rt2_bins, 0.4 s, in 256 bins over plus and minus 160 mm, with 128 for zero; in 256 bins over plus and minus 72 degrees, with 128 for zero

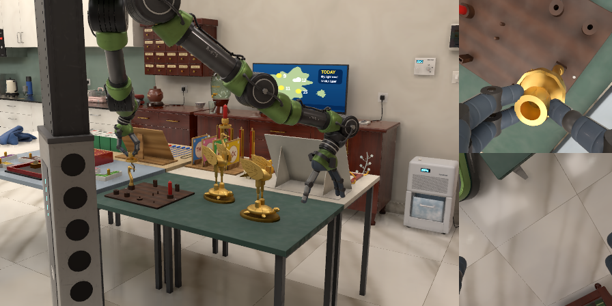R 630 -258 932, 0 0 -100, 100 0 0, 126, tips 0 -75 146, 12 74 147, -12 74 147. L 286 748 913, 21 -16 -96, -77 58 -27, 20, tips 0 18 143, 12 -19 146, -12 -19 146. Base. Camera -312 -1371 1377, 46 86 -21, 88 -47 1

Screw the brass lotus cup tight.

0 128 128 128 128 128 128 0 128 128 128 128 128 128 128 128 128 129 128 128 128 129 51 244 128 128 128 128 128 128 128 128 128 128 128 128
